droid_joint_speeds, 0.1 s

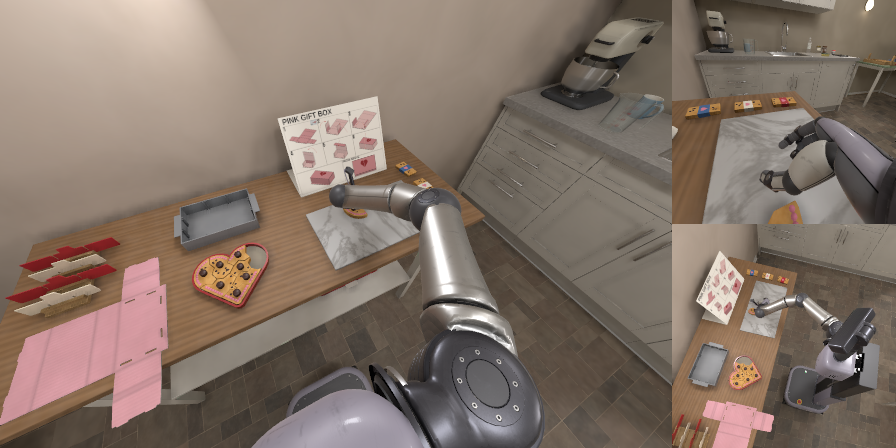R joints 86 41 60 67 50 88 5, 582 -403 78, 54 -45 -71, -64 -77 0, 23, tips 13 15 104, 13 64 105, 5 36 62, -8 34 55. Torso joints 847. Base. Camera 120 -34 663, 56 -26 -79, -42 -91 0

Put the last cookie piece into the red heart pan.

[-0.09, -0.32, 0.05, -0.21, 0.09, 0.09, 0.06, 0.71, 0.000, 0.000, 0.000, 0.000, 0.000, 0.000, 0.000, 0.000, 0.000, 0.000, 0.000, 0.000, 0.000, 0.000, 0.000, 0.00]
